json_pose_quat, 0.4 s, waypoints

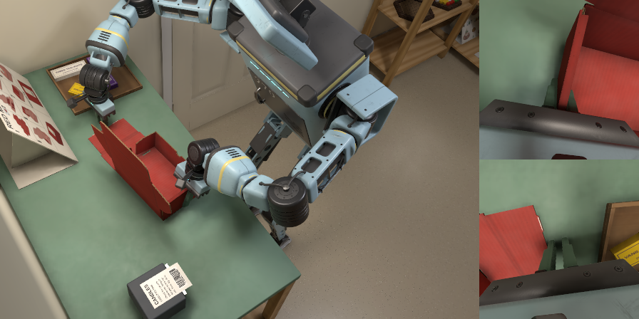R 531 -367 832, 1 0 -100, 9 -100 0, 13. L 488 48 840, 34 4 -94, 10 -100 -1, 9. Base. Camera 934 648 2128, -43 -39 -81, -77 62 11
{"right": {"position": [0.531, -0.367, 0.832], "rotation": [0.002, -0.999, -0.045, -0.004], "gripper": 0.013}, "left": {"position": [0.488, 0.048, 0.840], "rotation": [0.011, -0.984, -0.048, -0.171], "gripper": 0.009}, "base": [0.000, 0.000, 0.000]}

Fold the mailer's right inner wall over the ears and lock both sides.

{"right": {"position": [0.531, -0.366, 0.829], "rotation": [0.003, -0.999, -0.045, -0.004], "gripper": 0.000}, "left": {"position": [0.488, 0.048, 0.835], "rotation": [0.016, -0.984, -0.050, -0.172], "gripper": 0.000}}
